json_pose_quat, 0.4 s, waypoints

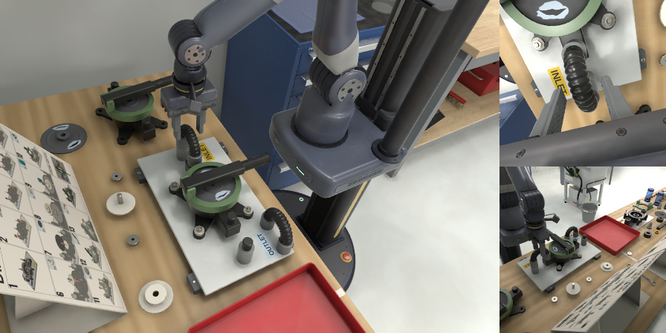R 433 -53 123, 0 0 -100, 100 0 0, 46. Base. Camera 709 546 740, -42 -53 -74, -86 50 13
{"arm": {"position": [0.433, -0.053, 0.123], "rotation": [0.002, -0.708, -0.706, -0.002], "gripper": 0.046}, "base": [0.000, 0.000, 0.000]}

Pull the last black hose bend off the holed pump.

{"arm": {"position": [0.432, -0.053, 0.114], "rotation": [0.001, -0.708, -0.706, -0.002]}}
